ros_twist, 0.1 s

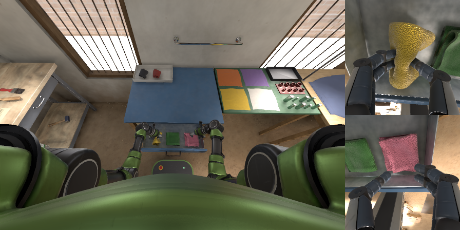R 365 -194 787, 0 9 -100, -1 -100 -9, 46, tips 0 -32 146, 12 31 146, -12 31 146. L 378 148 710, 0 2 -100, -1 -100 -2, 21, tips 0 19 144, 12 -19 145, -12 -19 146. Base. Head 0 63. Camera 95 0 1705, 45 0 -89, 0 -100 0

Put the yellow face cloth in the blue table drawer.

right_twist: {linear: {x: 0.000, y: 0.000, z: 0.000}, angular: {x: 0.00, y: 0.00, z: 0.00}}
right_gripper: {position: 0.046}
right_thumb: {thumb_x: 0.000, thumb_y: 0.000, thumb_z: 0.000}
right_index: {index_x: 0.000, index_y: 0.000, index_z: 0.000}
right_middle: {middle_x: 0.000, middle_y: 0.000, middle_z: 0.000}
left_twist: {linear: {x: -0.005, y: 0.021, z: -0.023}, angular: {x: 0.00, y: 0.00, z: 0.00}}
left_gripper: {position: 0.007}
left_thumb: {thumb_x: 0.000, thumb_y: 0.000, thumb_z: 0.000}
left_index: {index_x: 0.000, index_y: 0.000, index_z: 0.000}
left_middle: {middle_x: 0.000, middle_y: 0.000, middle_z: 0.000}
cmd_vel: {linear: {x: 0.000, y: 0.000}, angular: {z: 0.00}}
head: {pan: 0.00, tilt: 0.00}
